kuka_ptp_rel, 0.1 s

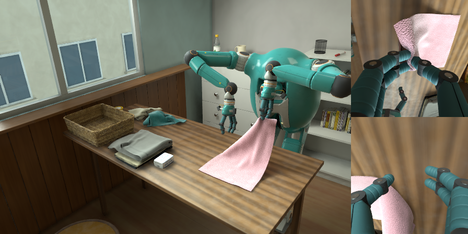R joints 111 62 -105 135 63 -61 -70, 389 -128 834, 25 8 -97, -97 10 -24, 50, tips 0 -34 146, 12 33 147, -12 33 147. L joints 102 55 -61 130 -96 98 98, 405 91 980, 27 1 -96, 96 4 27, 0, tips 0 11 146, 12 -6 146, -12 -6 146. Torso joints 435. Base. Camera 1603 653 1557, -66 -64 -40, -67 74 -6

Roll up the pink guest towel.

R: PTP_REL {A1 0.82, A2 3.15, A3 0.43, A4 -2.18, A5 7.11, A6 3.41, A7 -8.89}
R: GRIP(50.8)
L: PTP_REL {A1 1.05, A2 0.34, A3 0.48, A4 -0.56, A5 -0.37, A6 0.61, A7 -0.86}
